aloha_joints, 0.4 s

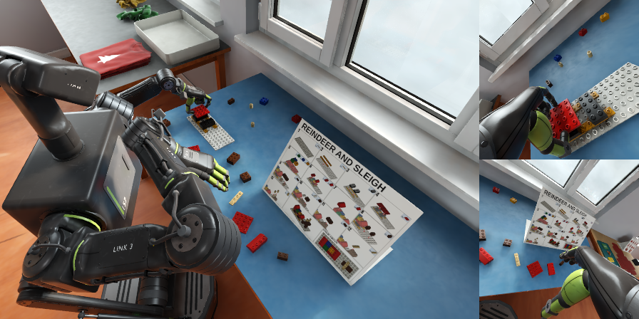R joints 114 12 -81 133 85 -103 119, 294 12 258, 0 0 -100, 100 0 0, 96, tips 15 -12 123, 21 106 124, 4 106 125, -13 107 122, -28 104 102. L joints -44 38 59 120 53 -69 12, 249 567 52, 3 0 -100, -87 -48 -3, 36, tips 16 -13 111, 15 -82 112, 6 -45 63, -11 -43 56, -22 -42 51. Torso joints 327. Base. Camera 373 -456 875, 3 66 -75, 100 -7 -2
[-0.776, 0.667, 1.035, 2.091, 0.922, -1.213, 0.217, 0.37, 0.016, -0.013, 0.111, 0.015, -0.082, 0.112, 0.006, -0.045, 0.063, -0.011, -0.043, 0.056, -0.022, -0.042, 0.051, 1.993, 0.205, -1.419, 2.313, 1.478, -1.795, 2.082, 1.00, 0.015, -0.012, 0.123, 0.021, 0.106, 0.124, 0.004, 0.106, 0.125, -0.013, 0.107, 0.122, -0.028, 0.104, 0.102, 0.327, 0.000, 0.000, 0.000]

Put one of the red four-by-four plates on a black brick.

[-0.783, 0.661, 1.023, 2.086, 0.923, -1.203, 0.198, 0.21, 0.016, -0.028, 0.107, 0.018, -0.066, 0.108, 0.006, -0.045, 0.063, -0.011, -0.043, 0.056, -0.022, -0.042, 0.051, 1.993, 0.204, -1.419, 2.313, 1.478, -1.795, 2.082, 1.00, 0.015, -0.012, 0.123, 0.021, 0.106, 0.124, 0.004, 0.106, 0.125, -0.013, 0.107, 0.122, -0.028, 0.104, 0.102, 0.327, 0.000, 0.000, 0.000]
